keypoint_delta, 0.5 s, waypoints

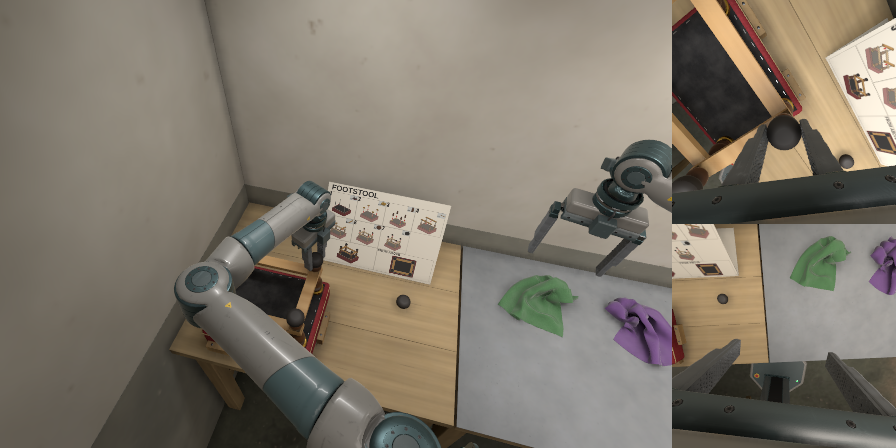R 517 661 472, 0 100 0, 91 0 -42, 128. L -38 922 638, 0 100 0, 62 0 78, 48. Base. Camera 1176, 2 76 64, 100 -3 0

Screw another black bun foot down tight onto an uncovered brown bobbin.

R500500500 L500500499513501430487501569 B500500500
